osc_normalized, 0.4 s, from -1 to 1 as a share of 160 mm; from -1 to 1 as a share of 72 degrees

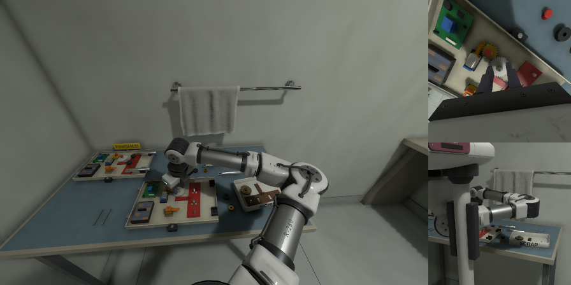R 651 119 28, 14 15 -98, 75 -66 1, 28. Base. Camera 259 -5 519, 83 -5 -56, -6 -100 0

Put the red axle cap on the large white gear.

[0.234, -0.018, 0.200, -0.035, 0.033, 0.037, 0.55, 0.000, 0.000, 0.000]
